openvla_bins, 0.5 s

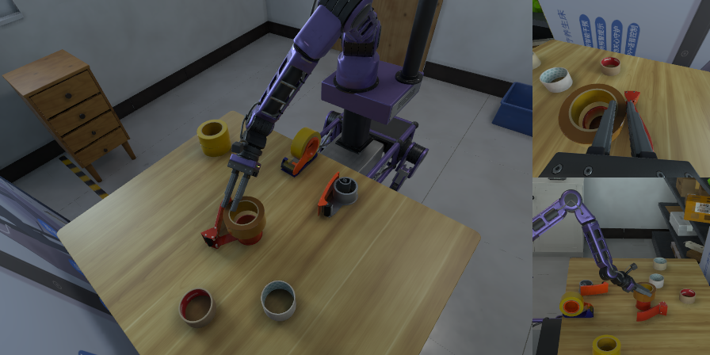R -102 77 848, -35 94 -2, -86 -31 41, 19. Camera 780, -11 -66 -74

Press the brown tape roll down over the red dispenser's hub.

129 138 139 128 128 128 0
